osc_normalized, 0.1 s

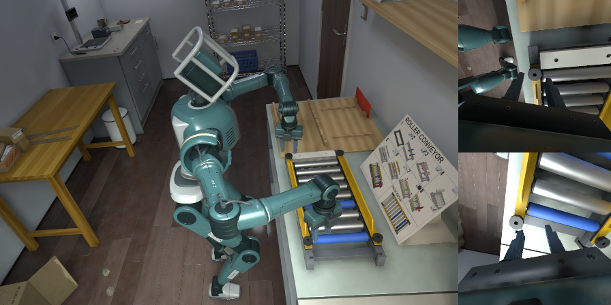R 415 -427 122, 0 -1 -100, 88 48 0, 42. L 373 29 123, 0 0 -100, 95 -31 0, 43. Base. Camera 224 -1063 972, -8 79 -61, 99 2 -12

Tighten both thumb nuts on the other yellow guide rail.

[-0.048, 0.001, 0.000, 0.005, 0.005, 0.301, 0.24, -0.002, 0.000, 0.000, 0.000, 0.000, 0.000, 0.23, 0.000, 0.000, 0.000]
